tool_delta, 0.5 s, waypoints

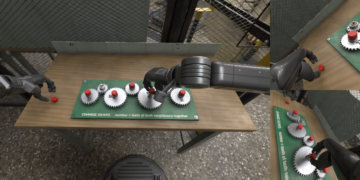R 72 413 299, 1 100 8, -65 -6 76, 16, tips 15 31 124, 23 63 125, 5 62 125, -10 42 56, -22 41 51. L -375 443 298, 0 100 0, -6 0 -100, 32, tips 15 -24 124, 24 -70 125, 6 -70 125, -10 -40 66, -21 -40 59. Base. Head 0 50. Camera 483, 0 81 59, 100 0 0

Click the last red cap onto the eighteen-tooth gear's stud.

R501499517502507500485t502524491i498487496m500489495r499501499l501499501 L501500527500500500499t500498500i500501500m500501500r500500500l500500500 B500500500
